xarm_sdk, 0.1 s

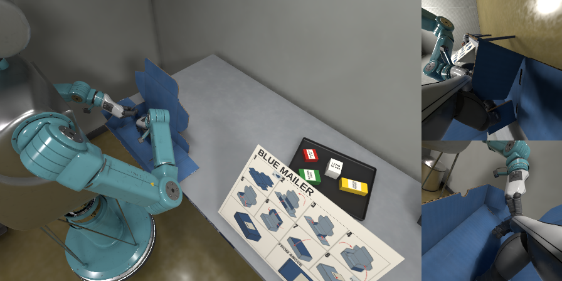R 358 -12 795, 1 3 -100, 0 100 3, 96, tips 16 -9 123, 22 106 124, 4 107 125. L 382 120 835, 81 0 -59, 0 100 0, 0, tips 14 -38 124, 18 -50 125, 4 -52 124. Base. Camera 98 -679 1622, 42 45 -79, 74 -68 1
right.set_servo_cartesian([357.5, -12.3, 795.4, 178.6, 0.4, 179.8])
right.set_gripper_position(850)
right.move_thumb(15.7, -9.4, 122.5)
right.move_index(21.6, 106.1, 123.7)
right.move_middle(4.4, 106.5, 125.3)
left.set_servo_cartesian([381.6, 120.1, 835.0, -179.9, 54.0, 179.9])
left.set_gripper_position(0)
left.move_thumb(13.9, -37.8, 123.7)
left.move_index(18.4, -50.4, 125.5)
left.move_middle(4.3, -51.6, 123.5)
base.move(0.0, 0.0, 0.0)

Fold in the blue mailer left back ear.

right.set_servo_cartesian([357.2, -13.8, 786.1, 180.1, 0.0, 179.6])
right.move_thumb(15.5, -7.8, 122.7)
right.move_index(21.5, 105.8, 123.7)
right.move_middle(2.5, 106.2, 126.3)
left.set_servo_cartesian([374.6, 118.1, 820.4, -179.9, 60.0, 179.9])
left.move_thumb(17.7, -54.4, 117.5)
left.move_index(19.6, -35.8, 119.5)
left.move_middle(4.4, -47.9, 122.7)
base.move(0.0, -0.1, 0.0)
